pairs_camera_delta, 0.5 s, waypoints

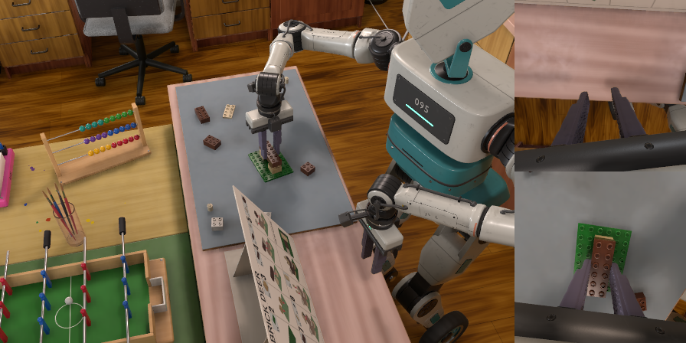R 39 -59 1731, 3 68 73, 91 -32 25, 30. L 279 219 1401, 3 68 73, -39 -67 64, 37. Base. Camera 2112, -3 -68 -73

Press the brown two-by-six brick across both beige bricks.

R: position x=-1 y=+4 z=+4 grip=-10
